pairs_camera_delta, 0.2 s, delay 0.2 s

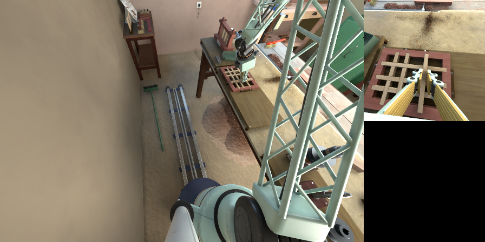R 486 -335 954, 40 31 86, 19 90 -40, 14. Base. Camera 688, 0 -51 -86

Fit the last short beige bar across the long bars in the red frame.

position x=-1 y=+1 z=+8 rotation rx=-6.5 ry=+1.2 rz=-0.5 grip=-14 | base forward=+0 left=+0 turn_left=+0.0
